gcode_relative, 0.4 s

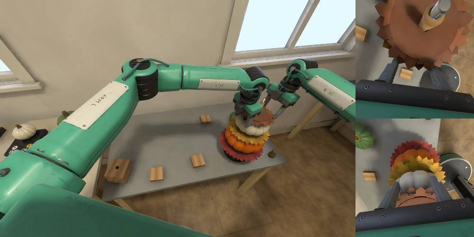R 715 -280 325, -10 14 -99, -83 -55 1, 65. L 634 -154 323, 10 -13 -99, -83 -56 -1, 65. Base. Camera 135 17 790, 67 17 -72, 24 -97 0

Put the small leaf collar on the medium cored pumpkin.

T1 G91 G1 X4.6 Y-6.7 Z-0.9 A0.0 B0.0 C0.0 S64.0
T2 G91 G1 X-4.5 Y6.5 Z-0.6 A0.0 B0.0 C0.0 S64.1
